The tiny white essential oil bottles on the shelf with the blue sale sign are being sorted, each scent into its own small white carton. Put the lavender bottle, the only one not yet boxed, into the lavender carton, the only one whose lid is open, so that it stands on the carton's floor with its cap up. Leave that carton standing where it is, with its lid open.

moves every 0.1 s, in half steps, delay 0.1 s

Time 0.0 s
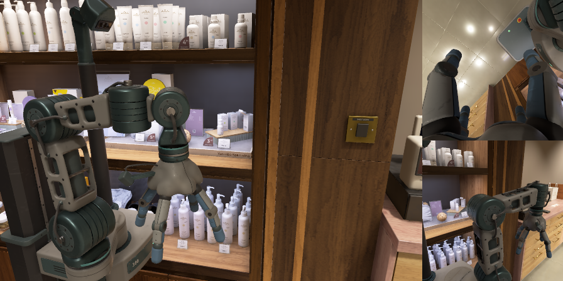C517 R477592389500600500532500595160t500407658i593500658m500593658r407500658e411536410

hold
Rt500508504i496500502m500496502r504500502
Rt500540511i480500508m500480508r520500508
Rt500574507i455500511m500455511r545500511
Rt500596488i444500508m500444508r556500508
Rt500582474i450500502m500450502r550500502
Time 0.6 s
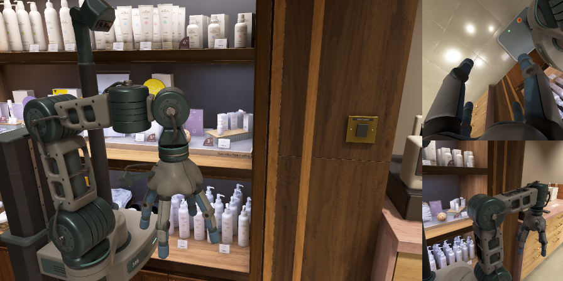C517 R477592389500600500532500595056t500480666i555500669m500555669r445500669e411536410

Rt500547477i470500499m500470499r530500499
Rt500517489
Rm500498500
hold
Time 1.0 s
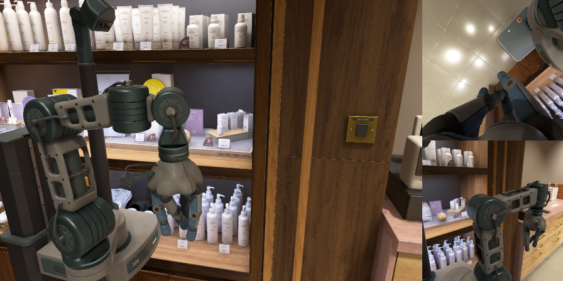C517 R477592389500600500532500595000t500521649i526500668m500532669r474500668e411536410

R501500505500498500500t500504496
R503500514501496498500
R507500530500494496500t500505495m500497499
R510500546501490494500t500507494
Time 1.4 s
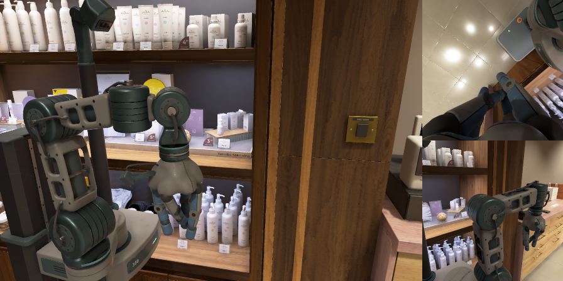C517 R477592391501600500530500595000t500521648i525500668m500534669r475500668e410536410

R515498568502484492500
R519498584505482489500
R521496597506482487500t500505496m500496499
R523494605508482486500t500505496
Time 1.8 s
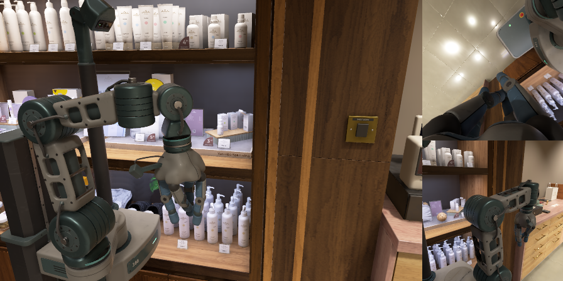C517 R481591409509600502518496598000t500523646i525500668m500534668r475500668e407537410

R523490610511482486500t500504496m500495499
R521488611512484484500m500496499
R520484610514488485500
R520482610517490487500
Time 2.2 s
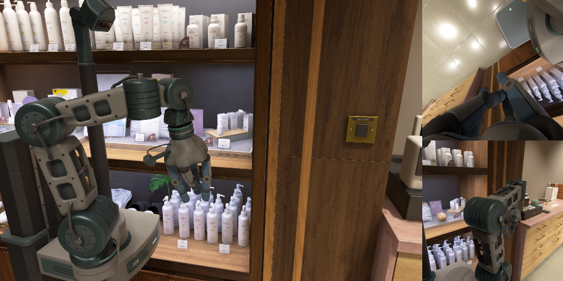C517 R486588432518598511506488599000t500523646i525500668m500534668r475500668e408538407

R519480607519492488500m500496499
R516480608520494491500
R518478609521496492500
R516476608521498492500
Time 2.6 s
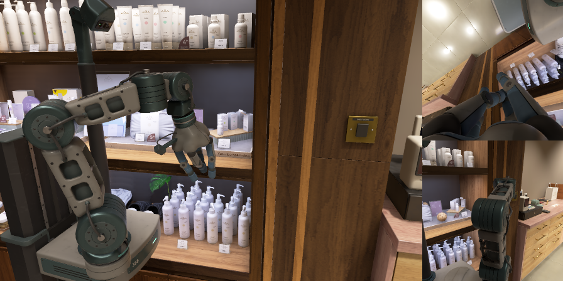C517 R489584452524594523501476597000t500523646i525500668m500533668r475500668e414538405

R515472607523498493500
R515472607525500494500
R514472604526502495500m500497499
R514470604527502498500t500503497
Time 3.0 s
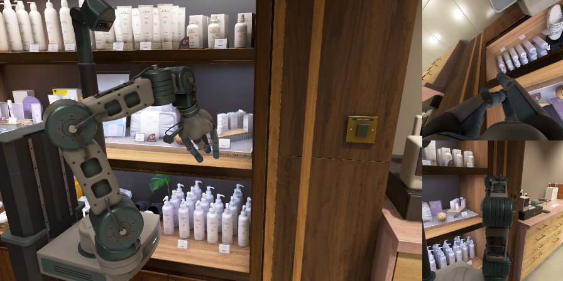C517 R492578475527588538499461592000t500523646i525500668m500533668r475500668e423538405

R513470606528502500500
R513470606529504501500
R513470606529506501500
R513470606528508503500
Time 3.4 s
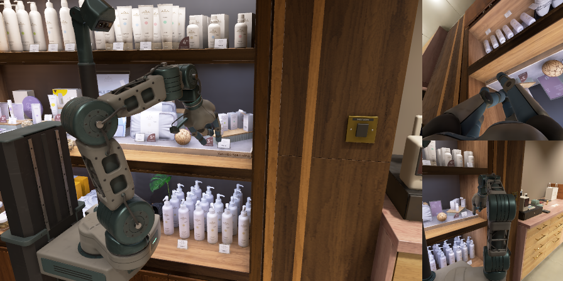C517 R494571500528578555502442581000t500523645i525500668m500533667r475500668e433537410

R513470606530508504500t500503497
R513470606530508504500
R512472603530508504500
R513474606530510504500
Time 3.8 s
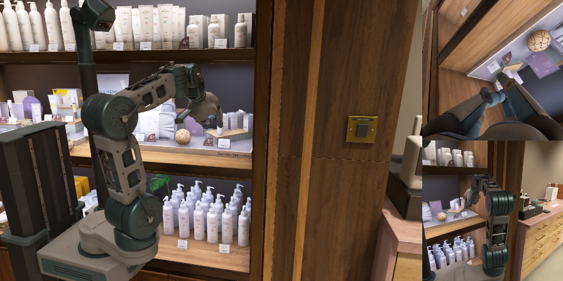C517 R496565520529569567508429569000t500523645i525500668m500533667r475500668e442536419

R513474602529510506500
R511476593527510505500
R512482577521508504500
R508486561518506501500
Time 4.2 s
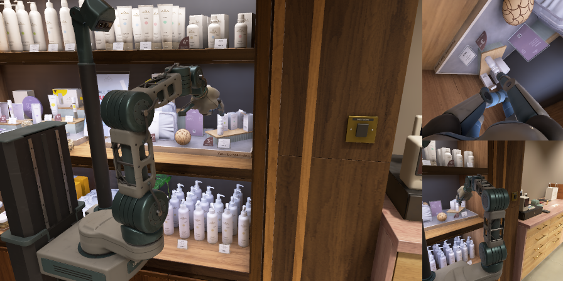C517 R499559543531555578517417553000t500523645i525500668m500533667r475500668e448536428

R507490542513506501500
R503494523
R503496511504502500500
hold
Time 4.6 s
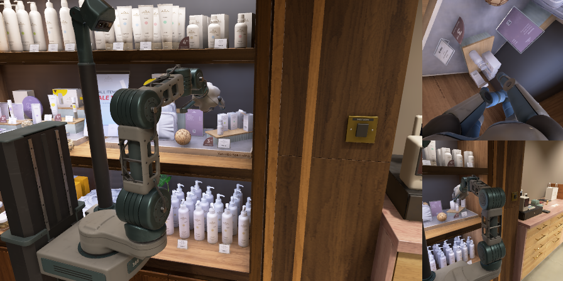C517 R499558549532551580519414547000t500523645i525500668m500533667r475500668e450536432

Rm500498499
hold
R500500500
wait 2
R502504501m500497500
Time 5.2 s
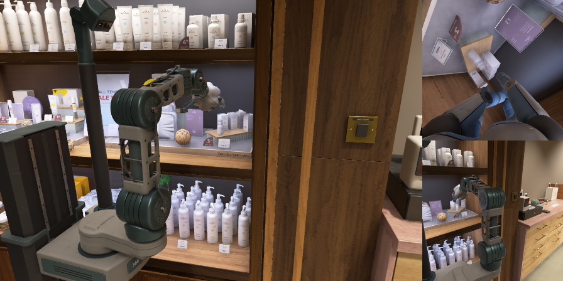C517 R500558550532550580519413546000t500523645i525500668m500533666r475500668e450536432

R502512504498502499500
R504522509497504501500
R505530515496504502500
R509540517495504501500
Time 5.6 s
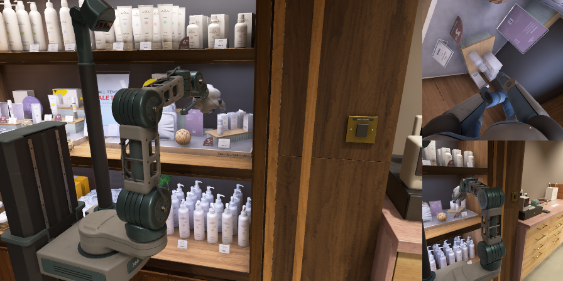C517 R501563552534552578521415548000t500523645i525500668m500534667r475500668e451536434

R512546519495506501500
R510542518496506502500
R507536516496504502500
R505524510496502502500
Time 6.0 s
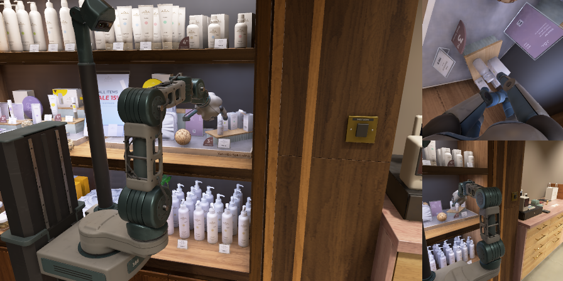C517 R503571555536555575524417550000t500523645i525500668m500534667r475500668e452536439

R503514507497502501500
hold
R500502500m500498499
hold
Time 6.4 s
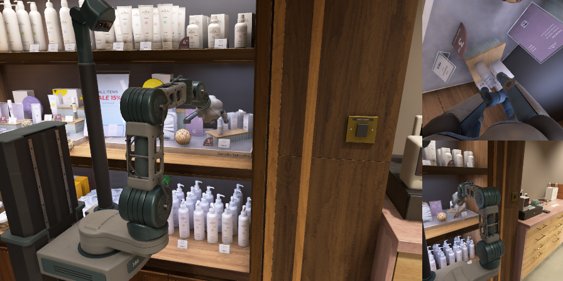C517 R503573556536556575524417550000t500523645i525500668m500534666r475500668e453536440

hold
R500500500t500502498m500497500
R500502500
R501502503t500502498
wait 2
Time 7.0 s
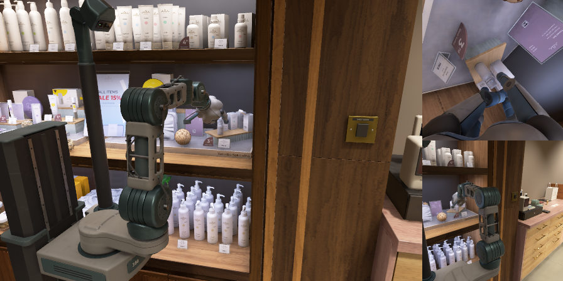C517 R503573556536556575524417550000t500523645i525500668m500534667r475500668e453536441

hold
Rt500505496i503500500m500495500r497500500
hold
Rt500506496i494500499m500494500r506500499
Ri493500498r507500498
Ri493500498m500493499r507500498
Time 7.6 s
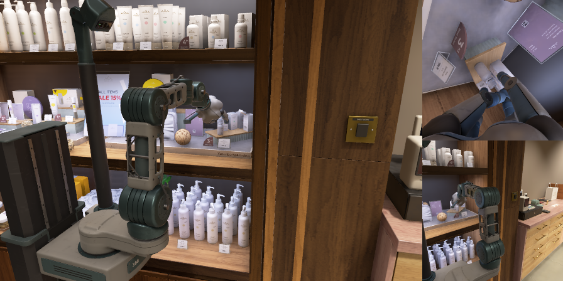C517 R503573556536556575524417550000t500524645i524500667m500534668r476500667e453536441

Rt500506495i493500498m500492499r507500498
Ri493500498r507500498
Rt500506495i493500498r507500498
Ri493500498m500491499r507500498
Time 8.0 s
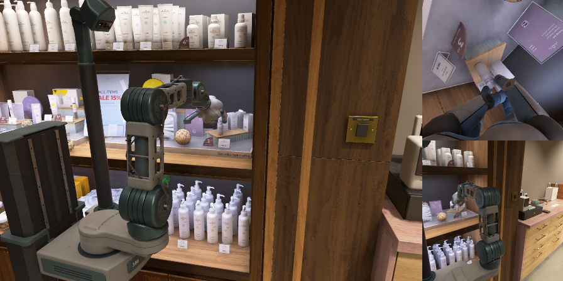C517 R503573556536556575524417550000t500524645i517500665m500535668r483500665e453536441

Rt500507495
Rm500490499
hold
hold
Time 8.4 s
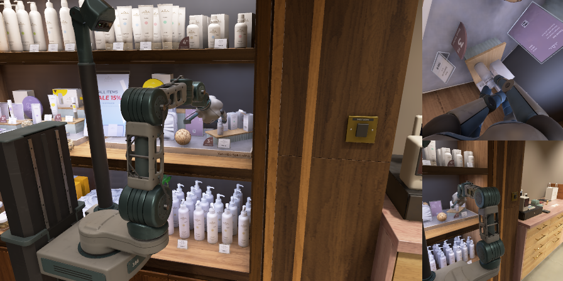C517 R503573556536556575524417550000t500525646i517500665m500536669r483500665e453536441

R501494498500502500500
R505486499503504499500
R515476498504506498500
R529470499505508496500
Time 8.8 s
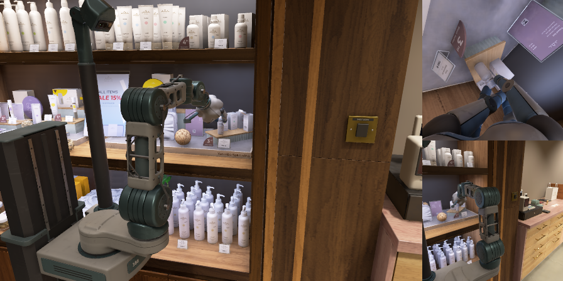C517 R505570556538554575525416549000t500525646i517500665m500536669r483500665e453536441

R547464496508510495500
R561460495509510494500
R572458497509512494500
R576460502510512495500
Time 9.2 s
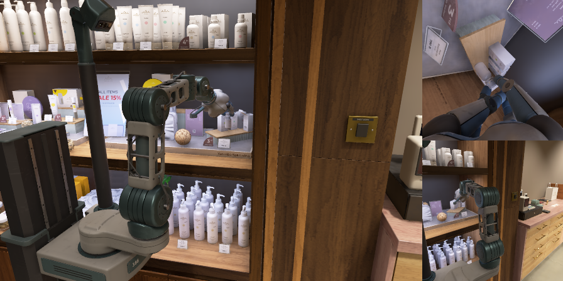C517 R515563555545550574525413543000t500525646i517500665m500536669r483500665e455536443

R575462511511512493500
R574462517510514492500
R560466536509516494500
R542474554508516495500
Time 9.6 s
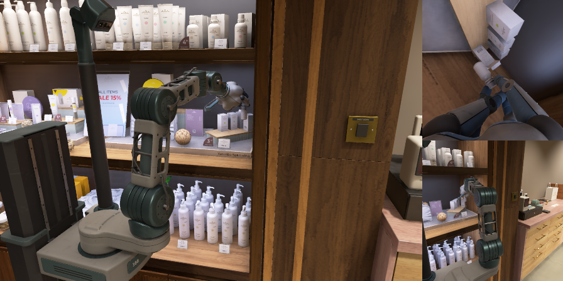C517 R532554560555542572525409534000t500525646i517500665m500536669r483500665e460538452

R519488558507514497500
R500498549504512498500
R491502534
R492502521501504498500
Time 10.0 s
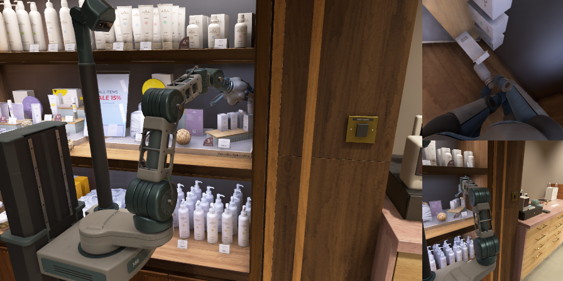C517 R534553569561539569526408530000t500525646i517500665m500536669r483500665e461539463

R497502510
R497500505
hold
R498500499
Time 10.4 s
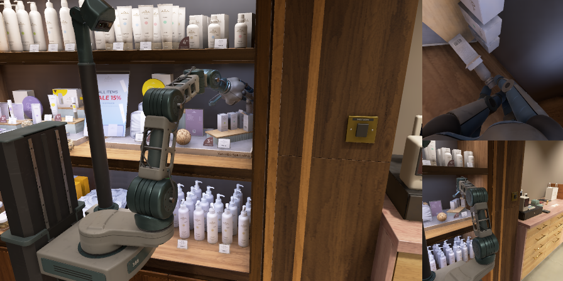C517 R534553571562539568526408529000t500525646i517500665m500536669r483500665e461540464

hold
hold
hold
hold
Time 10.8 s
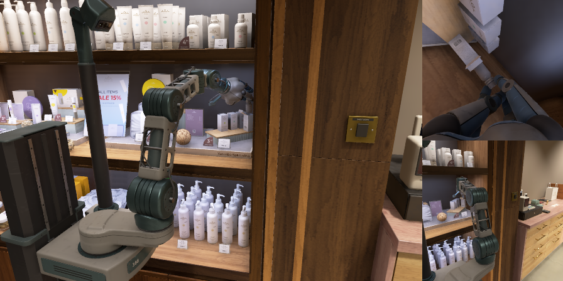C517 R533553571562539568526408529000t500525646i517500665m500536669r483500665e461540464

hold
hold
R500502500499502502500i496500499r504500499
R500508500496504502500
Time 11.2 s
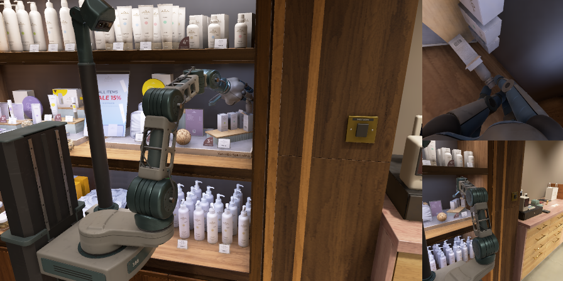C517 R534554571562539568526408529000t500525646i517500665m500536669r483500666e461540464

R500514500493506503500
R501520503491508506500
R501526505489508510500
R503530507489506510500i497500499r504500499
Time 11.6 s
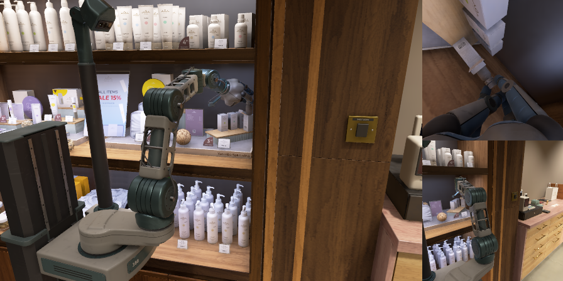C517 R534558572563546562532411533000t500525646i517500666m500536669r482500666e461540469

R504530505489504510500
R503528502489502510500
R502526504489502510500
R502520504492500509500
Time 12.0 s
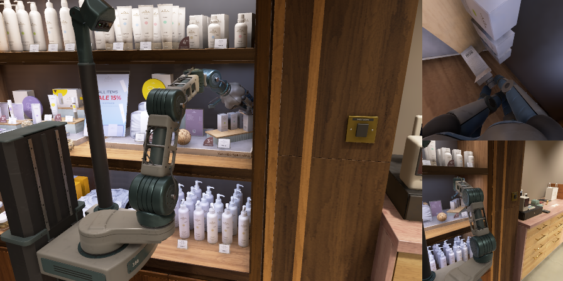C517 R534563572561554558538416538000t500525646i517500666m500536669r483500666e463541474

R502514501494500506500
R503510499
R500504500499500502500
hold
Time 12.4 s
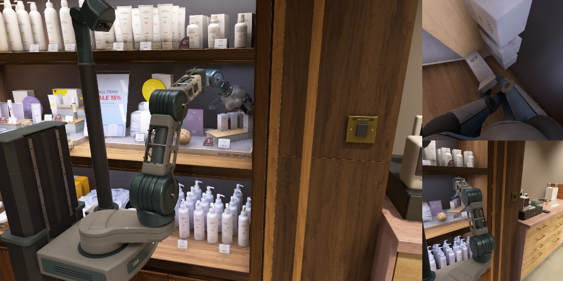C517 R535567573559559556541419541000t500525646i518500666m500536669r483500666e463542475

hold
hold
hold
Ri501500500r499500500
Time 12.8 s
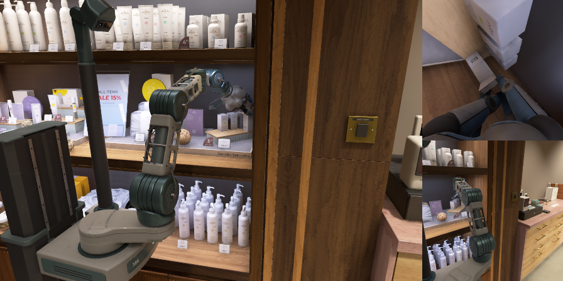C517 R535567573559559556542419541000t500525646i518500666m500536669r483500666e463542475

hold
Ri501500500r499500500
Ri501500500r499500500
Ri501500500r499500500
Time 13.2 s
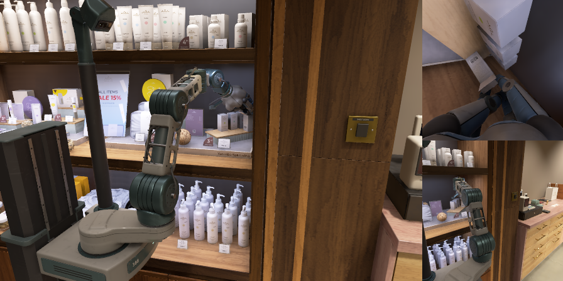C517 R535567573559559556542419541000t500525646i519500666m500536669r481500666e463542475

hold
Ri501500500r499500500
Ri501500500r499500500
Ri501500500r499500500
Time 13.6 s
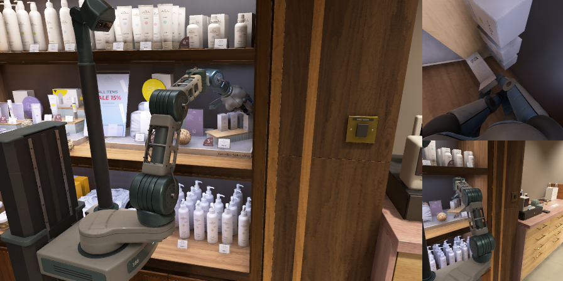C517 R535566573559559556542419541000t500525646i520500666m500536669r480500666e463542475

Ri501500500r499500500
Ri501500500r499500500
Ri501500500r499500500
Ri501500500r499500500
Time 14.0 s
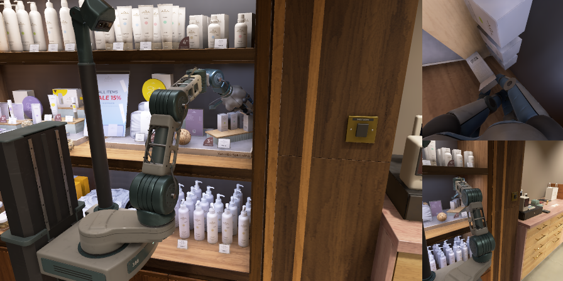C517 R535567573559559556542419541000t500525646i521500666m500536669r479500666e463542475

R496498500501500498500i501500500r499500500
R492494498502500497500i501500500r499500500
R484484492506500494500i501500500r499500500
R473474486510500492500i501500500r499500500
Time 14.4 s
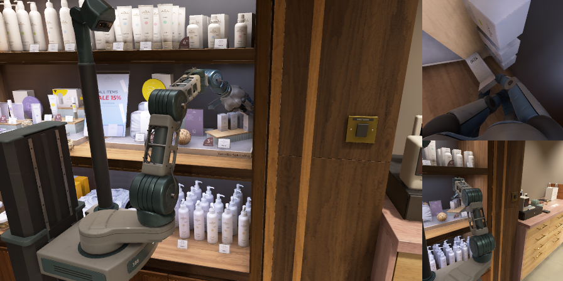C517 R533565572560556557540417540000t500525646i522500666m500536669r478500666e462541473

R461466476512500488500i501500500r499500500
R450460467514500485500i501500500r499500500
R444458457517500484500i501500500r499500500
R444460450515500486500i501500500r499500500
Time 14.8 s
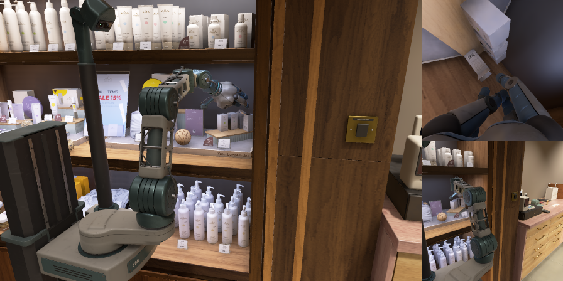C517 R522556564566542563530409529000t500525646i523500666m500536669r477500666e456538461

R448466450513500487500i501500500r499500500
R458476458509500489500i501500500r499500500
R469484470507500492500i501500500r499500500
R482490480505500496500i501500500r499500500
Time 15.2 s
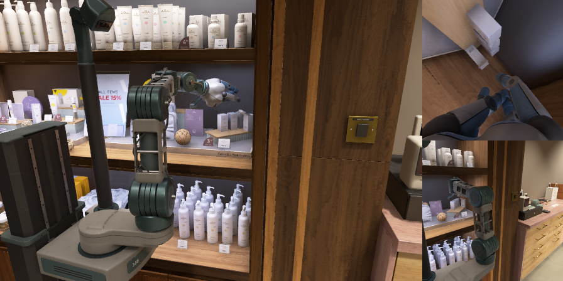C517 R514551557568533565523406523000t500525646i524500666m500536669r476500666e453536448

R490494489i501500500r499500500
Ri501500500r499500500
R499498502500500500500i501500500r499500500
Ri501500500r499500500
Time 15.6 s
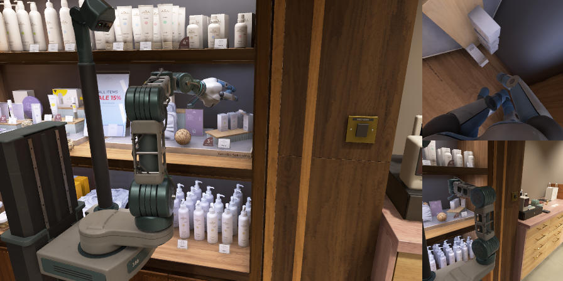C517 R513550556568532566523405522000t500525646i525500666m500536669r475500666e453536446

R500500500i501500500r499500500
Ri501500500r499500500
Ri501500500r499500500
Ri501500500r499500500
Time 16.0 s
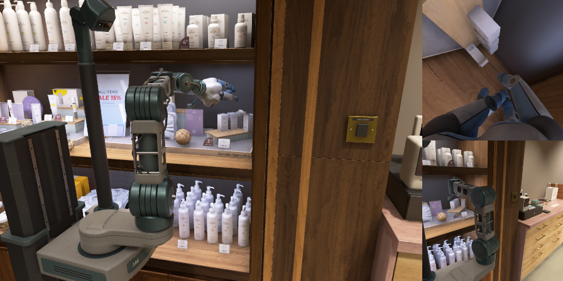C517 R513550556568532566523405522000t500525646i526500666m500536669r474500666e453536446

Ri501500500r499500500
Ri501500500r499500500
Ri501500500r499500500
Ri501500500r499500500
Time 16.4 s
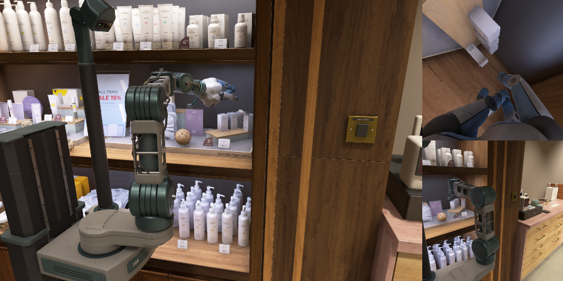C517 R513550556568532566523405522000t500525646i527500666m500536669r473500666e453536446

Ri501500500r499500500
Ri501500500r499500500
Ri501500500r499500500
Ri501500500r499500500
Ri501500500r499500500
Ri501500500r499500500
Ri501500500r499500500
Ri501500500r499500500
Ri501500500r499500500
Ri501500500r499500500
Ri501500500r499500500
Ri501500500r499500500
Ri501500500r499500500
Ri501500500r499500500
Ri501500500r499500500
Ri501500500r499500500
Ri501500500r499500500
Ri501500500r499500500
Ri501500500r499500500
Ri501500500r499500500
Ri501500500r499500500
Ri501500500r499500500
Ri501500500r499500500
done
